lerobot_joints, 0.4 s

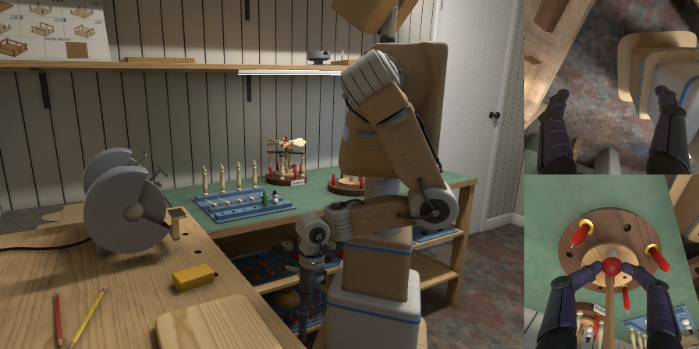R joints 93 116 -118 98 -54 2 -29, 138 -618 865, 20 5 -98, -18 98 1, 25, tips 0 -21 146, 0 21 146. L joints -34 -8 1 114 30 -78 55, 129 290 705, 0 0 -100, 0 -100 0, 126, tips 0 75 146, 0 -74 147. Torso joints 560. Base. Camera -61 1033 1263, 38 -89 -24, -92 -39 -1
{"right_j1.pos": 92.9, "right_j2.pos": 116.1, "right_j3.pos": -118.5, "right_j4.pos": 98.3, "right_j5.pos": -54.1, "right_j6.pos": 1.6, "right_j7.pos": -29.3, "right_grip.pos": 20, "right_thumb_x.pos": 0.0, "right_thumb_y.pos": -20.6, "right_thumb_z.pos": 145.7, "right_index_x.pos": 0.0, "right_index_y.pos": 20.9, "right_index_z.pos": 146.1, "left_j1.pos": -33.5, "left_j2.pos": -8.1, "left_j3.pos": 1.3, "left_j4.pos": 113.9, "left_j5.pos": 29.9, "left_j6.pos": -77.9, "left_j7.pos": 55.0, "left_grip.pos": 100, "left_thumb_x.pos": 0.0, "left_thumb_y.pos": 74.6, "left_thumb_z.pos": 146.0, "left_index_x.pos": 0.0, "left_index_y.pos": -74.1, "left_index_z.pos": 146.5, "t1.pos": 559.8, "forward.pos": 0.0, "left.pos": 0.0, "turn_left.pos": 0.0}

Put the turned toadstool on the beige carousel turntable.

{"right_j1.pos": 93.1, "right_j2.pos": 115.7, "right_j3.pos": -119.8, "right_j4.pos": 97.8, "right_j5.pos": -53.0, "right_j6.pos": 1.6, "right_j7.pos": -29.3, "right_grip.pos": 8, "right_thumb_x.pos": 0.0, "right_thumb_y.pos": -2.7, "right_thumb_z.pos": 138.8, "right_index_x.pos": 0.0, "right_index_y.pos": -6.2, "right_index_z.pos": 134.4, "left_j1.pos": -33.5, "left_j2.pos": -8.1, "left_j3.pos": 1.2, "left_j4.pos": 113.9, "left_j5.pos": 30.0, "left_j6.pos": -77.9, "left_j7.pos": 55.0, "left_grip.pos": 100, "left_thumb_x.pos": 0.0, "left_thumb_y.pos": 74.6, "left_thumb_z.pos": 146.0, "left_index_x.pos": 0.0, "left_index_y.pos": -74.1, "left_index_z.pos": 146.5, "t1.pos": 559.8, "forward.pos": 0.0, "left.pos": 0.0, "turn_left.pos": 0.0}
